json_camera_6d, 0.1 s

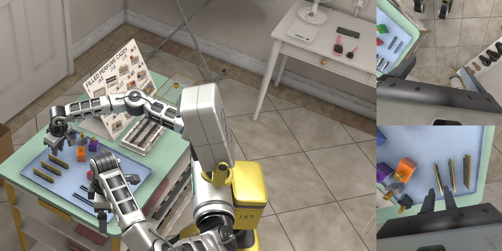R -528 101 1782, -23 66 72, -48 56 -67, 22. L -244 254 1295, -12 72 69, 4 69 -72, 110. Base. Camera 2207, 12 -72 -69
{"right": {"position": [-0.528, 0.101, 1.782], "rotation": [0.846, 0.500, -0.185, -0.480, 0.564, -0.672], "gripper": 0.022}, "left": {"position": [-0.244, 0.254, 1.295], "rotation": [0.992, 0.055, 0.113, 0.043, 0.694, -0.718], "gripper": 0.110}, "base": [0.000, 0.000, 0.000]}

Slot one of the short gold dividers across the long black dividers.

{"right": {"position": [-0.528, 0.107, 1.788], "rotation": [0.845, 0.502, -0.185, -0.482, 0.563, -0.671], "gripper": 0.022}, "left": {"position": [-0.244, 0.254, 1.295], "rotation": [0.992, 0.055, 0.113, 0.043, 0.694, -0.718], "gripper": 0.110}, "base": [0.000, 0.000, 0.000]}
